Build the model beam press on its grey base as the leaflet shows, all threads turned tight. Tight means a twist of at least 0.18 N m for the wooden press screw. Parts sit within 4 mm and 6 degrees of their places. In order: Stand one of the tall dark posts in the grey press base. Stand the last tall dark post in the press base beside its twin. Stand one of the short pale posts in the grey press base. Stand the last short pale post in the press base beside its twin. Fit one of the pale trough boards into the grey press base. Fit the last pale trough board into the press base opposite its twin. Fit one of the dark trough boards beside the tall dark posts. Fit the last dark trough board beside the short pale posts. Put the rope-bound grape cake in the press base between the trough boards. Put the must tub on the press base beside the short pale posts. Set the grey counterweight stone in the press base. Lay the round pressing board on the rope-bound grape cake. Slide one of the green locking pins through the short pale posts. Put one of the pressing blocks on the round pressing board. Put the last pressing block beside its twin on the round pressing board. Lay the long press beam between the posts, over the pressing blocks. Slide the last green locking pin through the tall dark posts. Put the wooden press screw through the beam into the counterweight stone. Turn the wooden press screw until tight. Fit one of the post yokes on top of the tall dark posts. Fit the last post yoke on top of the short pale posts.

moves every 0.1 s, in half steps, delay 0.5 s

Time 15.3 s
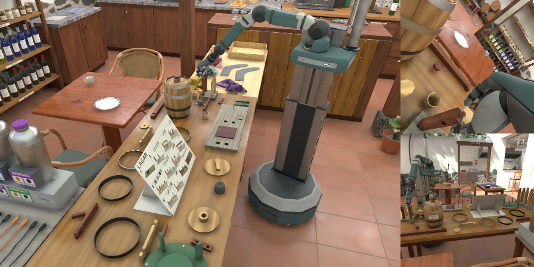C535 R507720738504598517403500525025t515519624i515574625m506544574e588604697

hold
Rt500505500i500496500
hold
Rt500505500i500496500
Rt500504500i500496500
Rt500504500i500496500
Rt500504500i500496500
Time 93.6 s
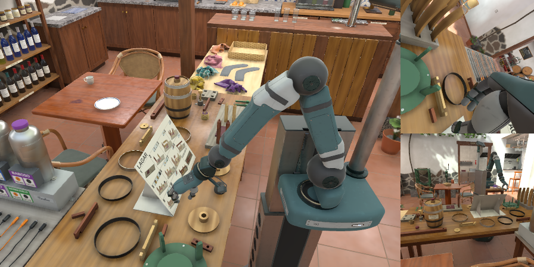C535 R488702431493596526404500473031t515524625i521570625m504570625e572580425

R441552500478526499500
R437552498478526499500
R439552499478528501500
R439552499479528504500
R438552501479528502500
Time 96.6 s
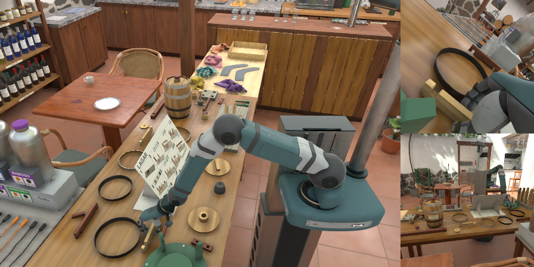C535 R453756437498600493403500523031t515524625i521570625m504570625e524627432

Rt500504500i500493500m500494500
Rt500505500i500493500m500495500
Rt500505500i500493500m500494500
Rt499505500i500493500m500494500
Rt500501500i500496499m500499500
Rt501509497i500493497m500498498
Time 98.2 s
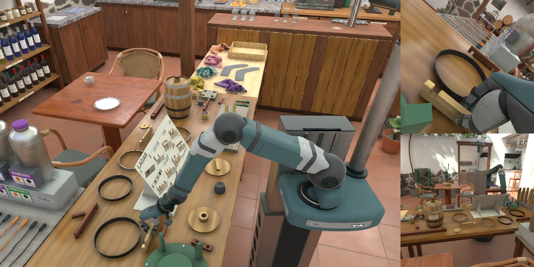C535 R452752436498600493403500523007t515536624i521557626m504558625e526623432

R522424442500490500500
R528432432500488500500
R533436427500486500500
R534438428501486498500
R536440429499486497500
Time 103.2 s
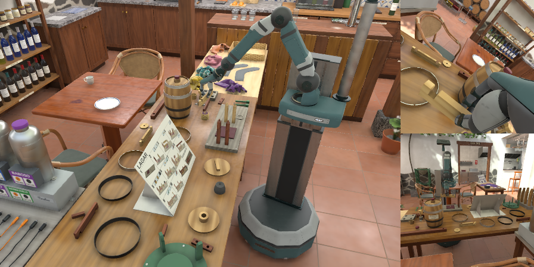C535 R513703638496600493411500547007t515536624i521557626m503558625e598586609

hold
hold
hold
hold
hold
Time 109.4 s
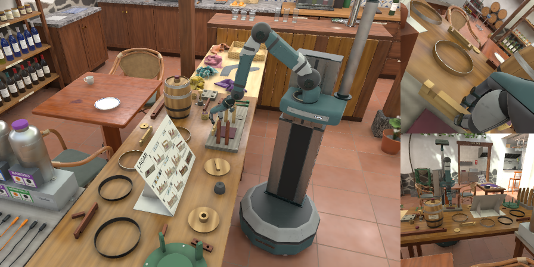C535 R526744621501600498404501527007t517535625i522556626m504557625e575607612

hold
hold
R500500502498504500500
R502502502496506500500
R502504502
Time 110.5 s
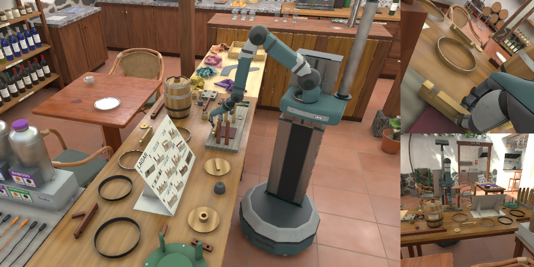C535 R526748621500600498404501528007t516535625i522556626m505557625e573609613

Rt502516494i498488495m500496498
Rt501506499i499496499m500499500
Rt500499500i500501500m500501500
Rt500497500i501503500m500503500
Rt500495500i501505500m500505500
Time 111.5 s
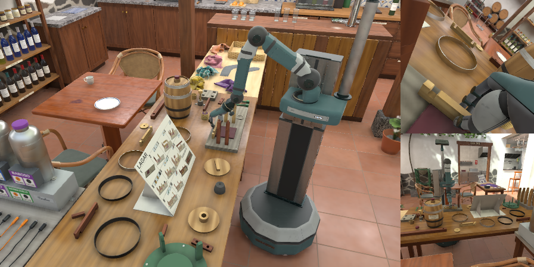C535 R526749621500600498404501528014t516531625i522559626m505561625e573610613

R500474500m499500500
R500462500
R500460500
R500476500
hold
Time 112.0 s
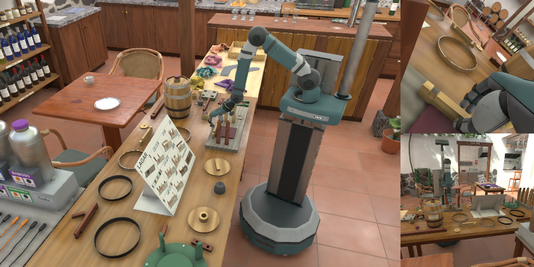C535 R526748621500600498404501528020t515529625i521564625m505564625e573609613

hold
R500500500
hold
R500482500t500494500i500507500m500507500
R500452500
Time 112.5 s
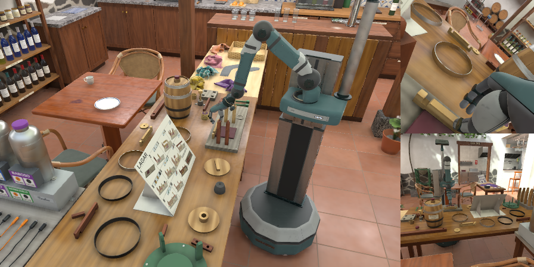C535 R526741621500600498404501528020t515529625i521564625m504564625e578603612

R500426498
R499406494
R489408477500494500500
R474424448500486500500
R463450424500480500500
R460474408502476500500
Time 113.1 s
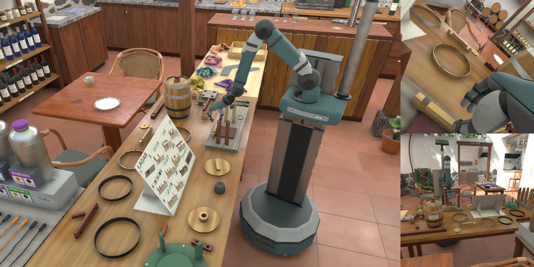C535 R526734621500600498404501528030t515524625i521570625m504570625e584596610

R461490400500474500500
R466498395500474500500
R473500402500478500500
R481500418500482500500
R490500443500488502500
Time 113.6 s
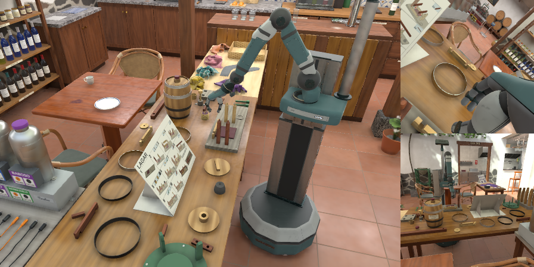C535 R520715609500600498401500517032t515523625i521571625m504571625e595587601

R497500472
hold
hold
hold
B502500497
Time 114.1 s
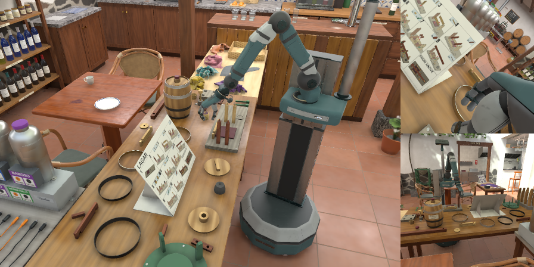C535 R513714585501600499400501496032t515523625i521571625m504571625e591589593

R500500500500500500500 B507500488
B514500474
B522499461
B529499449
R498502500 B535498441
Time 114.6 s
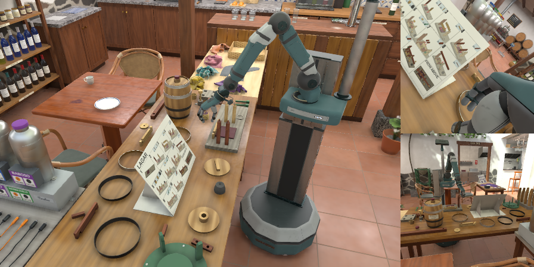C535 R512714583500600499400500495032t515523625i521571625m504571625e591589592

B539498433
B541497429
R499500503 B543497425
B543497426
B542497428
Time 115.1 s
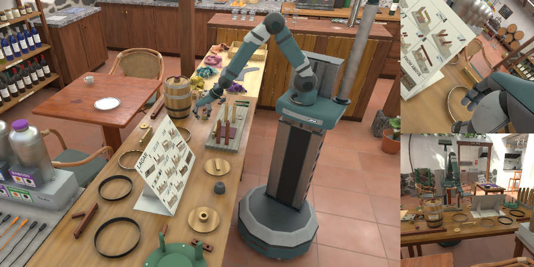C535 R503714594500600499401500511032t515523625i521571625m504571625e582589591

B539497433
B536498440
R500500500 B531498449
B524499459
B516499472
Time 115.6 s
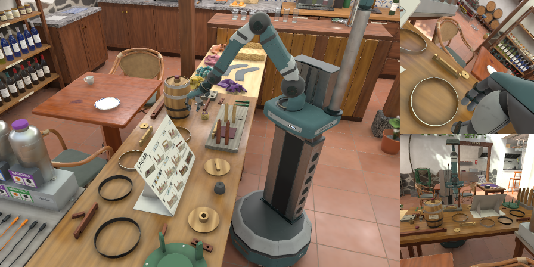C535 R490714617500600499408500538032t515523625i521571625m504571625e565589592

R503498500 B509499485
R501498499
hold
hold
hold
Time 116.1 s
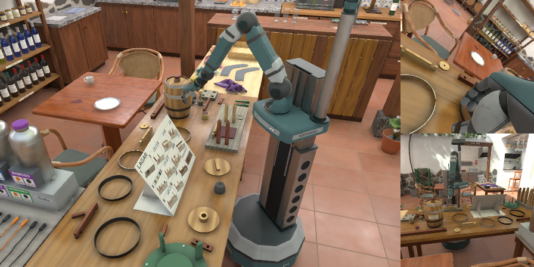C535 R485714633500600499416500554032t515523625i521571625m504571625e555589594

hold
R463518495500494500500
R427538488500490500500
R409548483500486500500
R405548478500486500500
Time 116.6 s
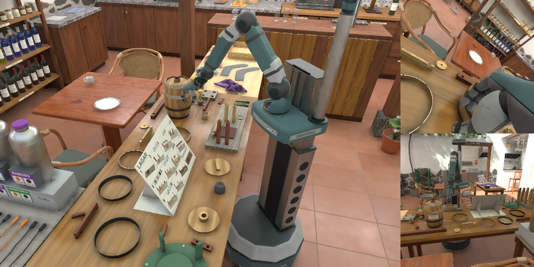C535 R485714633499600499416500555032t515523625i521571625m504571625e554589594

R406546472501486501500
R405548467501486501500
R405548464500486500500
R408546462501486501500
R410546458501486501500
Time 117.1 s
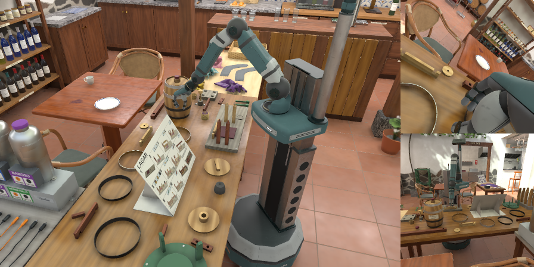C535 R467723631500600499412501547032t515523625i521571625m504571625e541600596

R410546455501488501500
R410544452500488503500
R416542449501488501500
R431536454501490501500
R446528465501492501500
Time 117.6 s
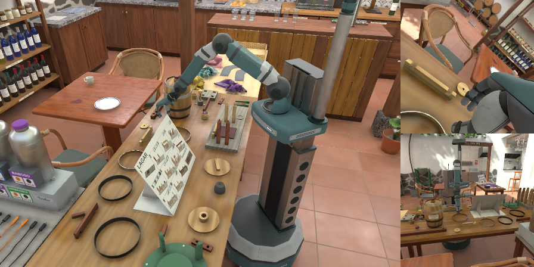C535 R442736621501600500406501535032t515523625i521571625m504571625e526618594

R470514479
hold
hold
hold
R500500500500500500500
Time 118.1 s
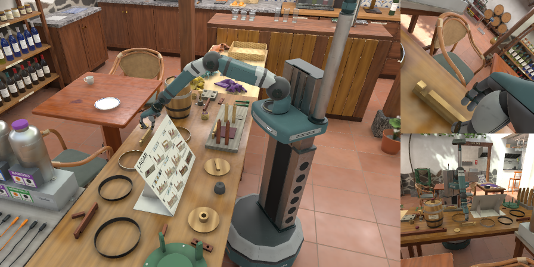C535 R422747610501600500403500525032t515523625i521571625m504571625e516637589

hold
R500510500
R499526499
R496534498
R497530500
R500522500
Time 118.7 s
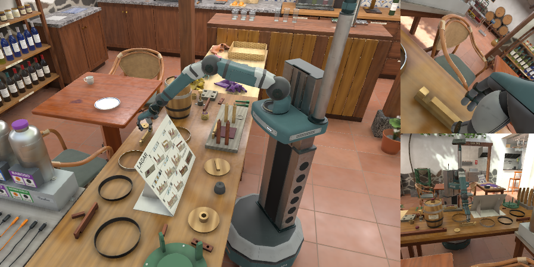C535 R421747609500600500403500525032t515523625i521571625m504571625e515638588

R501520499
R500514500
hold
hold
hold
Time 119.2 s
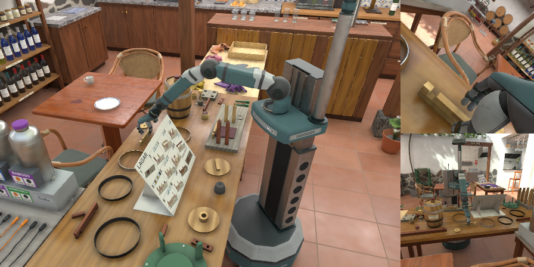C535 R420754609500600500403500525032t515523625i521571625m504571625e514644589

hold
hold
hold
R499498499
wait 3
Rt500508500i500495500m500495500
hold
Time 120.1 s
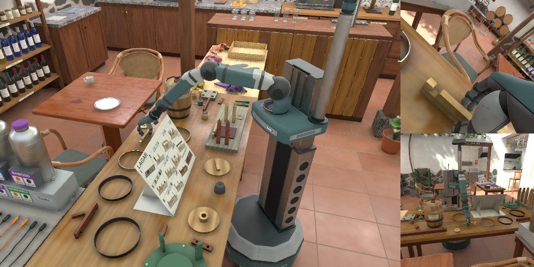C535 R420756609500600500403500525032t515523625i521571625m504571625e514646589

R500500497t500508500i500495500m500494500
Rt500506499i500495500m500494500
Rt500506500i500495500m500494500
Rt500505500i500495500m500494500
Rt500505500i500495500m500494500
R501500501t500500499i500495500m500499500
Rt500504499i500499500m500498499
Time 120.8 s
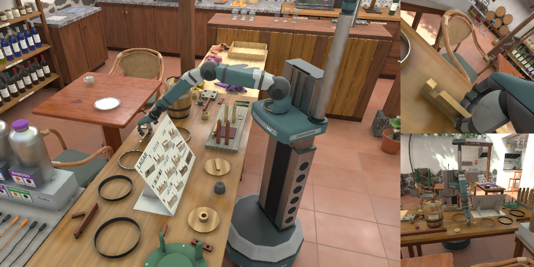C535 R420756608500600500403500524018t515532625i521565625m504565626e514646588

Rt501512497i499495498m501496498
Rt502519494i499491496m501494497
Rt502522491i499488495m501492496
R500494500
R500480500i499487495
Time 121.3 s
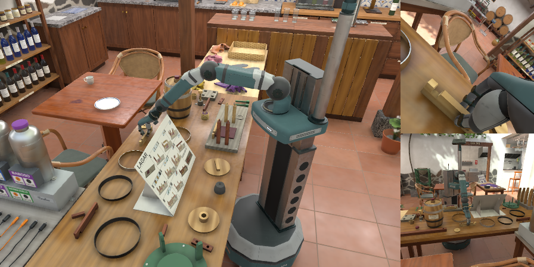C535 R420756608500600500403500524010t515534625i521559626m504559626e514645589

R500462500t502520492
R500446500
R500428500
R500410500
R507402499
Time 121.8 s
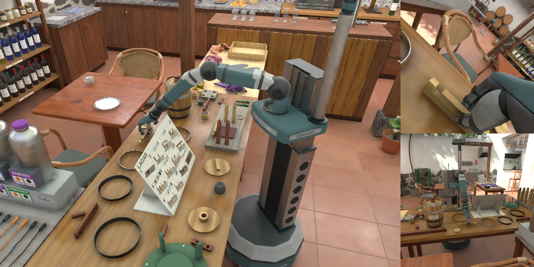C535 R420755608500600500403500524006t516537624i521559625m505559626e514644588

R519404497
R540416491
R567440482
R585460477
R595480476
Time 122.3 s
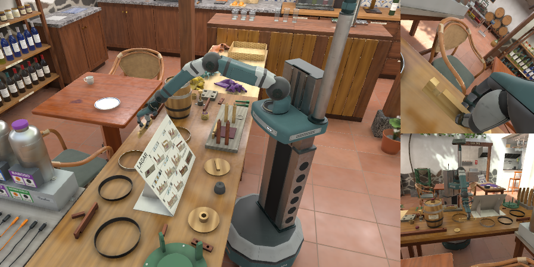C535 R420736608500600500403500524006t516537624i520559625m505559625e518628587

R596490475
R596494475
R587496477
R570498482
R546498488
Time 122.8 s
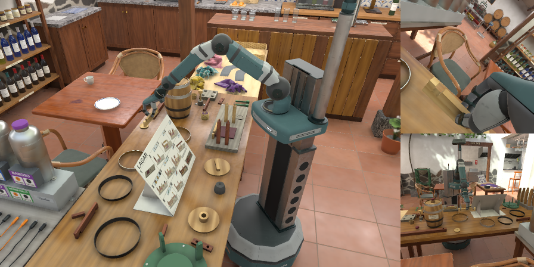C535 R436719604499600500403499525006t516537624i520559625m505559625e531606584

R520500495
R506502497
Rt501520493i500487495m500492497
R499500499
R499498501 B497500501
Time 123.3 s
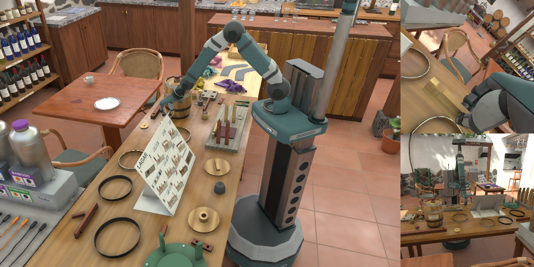C535 R459717599499600500403499525006t516537624i520559625m505559625e541595582

B489500501
B476500498
B464501492
B454501488
B446502489
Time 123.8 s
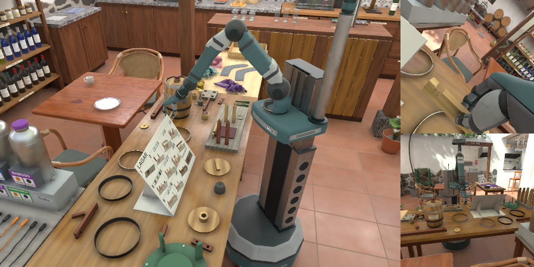C535 R460717598500600500403500524007t515537625i521559625m504559626e541595582

B440502490
B437502492
B436502495
B437502495
B441502497
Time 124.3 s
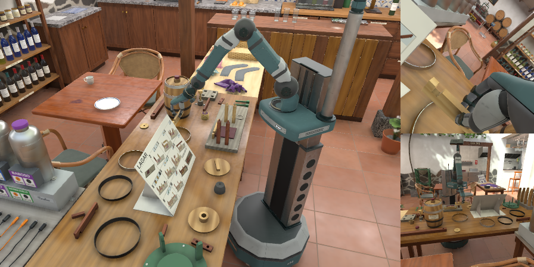C535 R476717603500600500403500523007t515537625i521559625m504559626e560595589

B448502498
B455502500
B466502501
B478502502
B490502503
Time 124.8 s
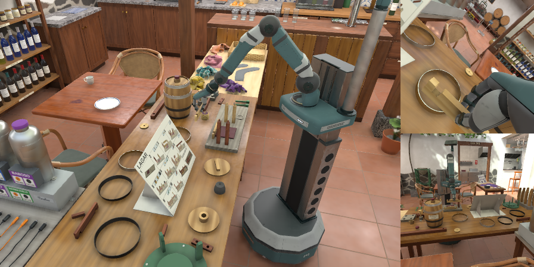C535 R508717619500600500403500524007t515537625i521559625m504559626e591595604

hold
hold
hold
hold
hold
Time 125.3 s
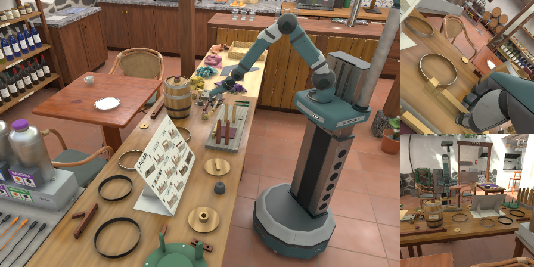C535 R526717628500600500403500525007t515537625i521559625m504559626e606595611

hold
R512470495 B500500500
R528446486500498500500
R554454473500498503500
R577480463500496503500
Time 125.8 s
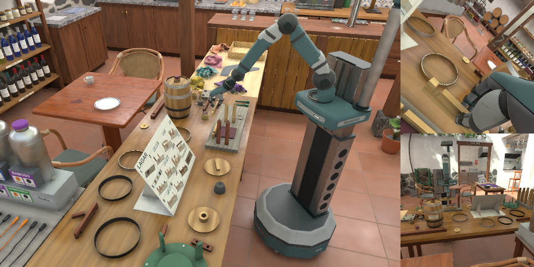C535 R525717627500600500403500524007t515537625i521559625m504559626e606595610

R587496459500496503500
R588506457500496503500
R584524462501496501500
R574544468500496500500
R546570480
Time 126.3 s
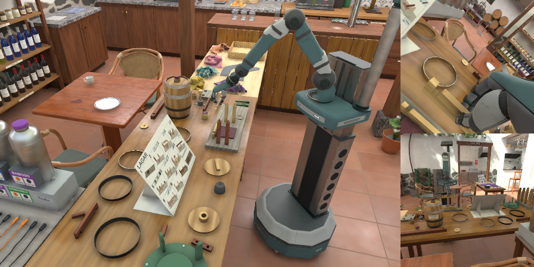C535 R534709623499600500403499523007t515537625i521559625m504559626e617586607

R523588490500498500500
R507596496
R501592499
R501578499
R500558500
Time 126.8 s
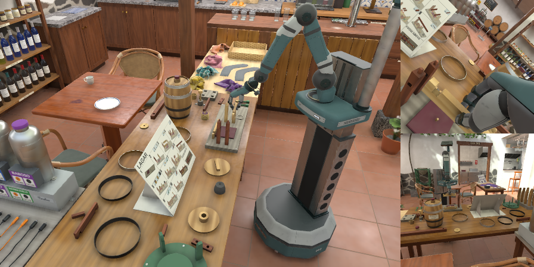C535 R556716613496600500402496520007t515537625i521559625m504559626e619585605

R500532500
hold
hold
hold
hold
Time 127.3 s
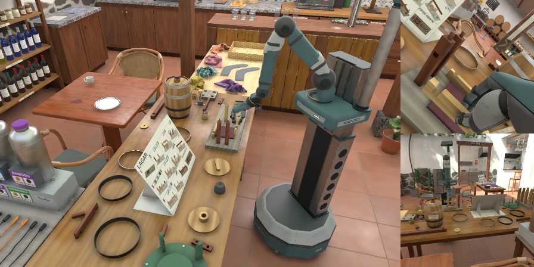C535 R557739612497600500402496519007t515537625i521559625m504559626e599601608

hold
hold
R501500501
hold
hold
hold
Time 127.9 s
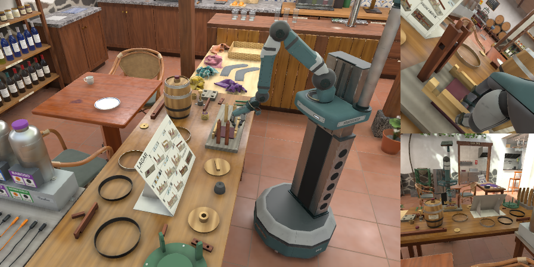C535 R557742613496600501402496519007t515537625i521559625m504559626e598603609

R502480517500504500500
R504462537500510500500
R509446551500514500500
R513438561500516500500
R515434564501518499500
R517434566501518499500
R520436563501516499500
R520438560501516499500
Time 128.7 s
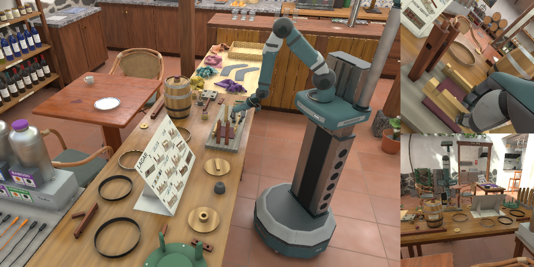C535 R558735619496600501403496525007t515537625i521559625m504559626e604596611

R519448550500514500500
R515460540500510500500
R509478524501506499500
hold
hold
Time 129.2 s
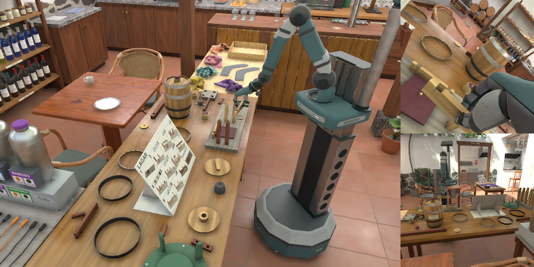C535 R563717636497600501408497540007t515537625i521559625m504559626e623584613

hold
B500500503
B500500513
Rt500520492 B500500528
R500500497500500500500 B500500542
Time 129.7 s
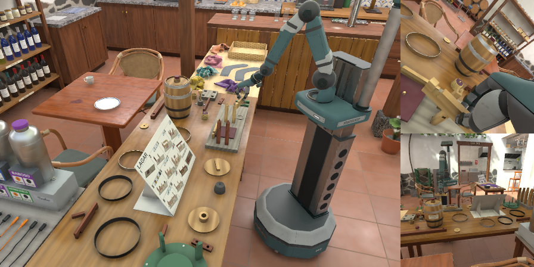C535 R565712641497600502411497545007t515537625i521559625m504559626e629581613

B499500553
B499500563
R500500500 B499500570
R499500498 B499500573
B499500572
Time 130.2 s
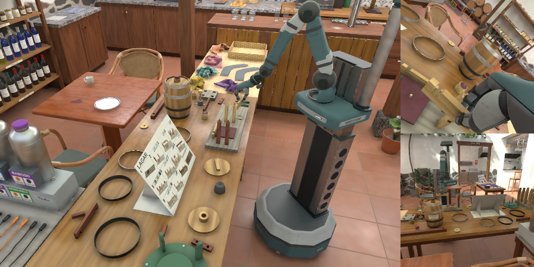C535 R562712633497600502408497538007t515537625i521559625m504559626e628581609

B499500569
B499500563
B499500554
B500500544
B500500531
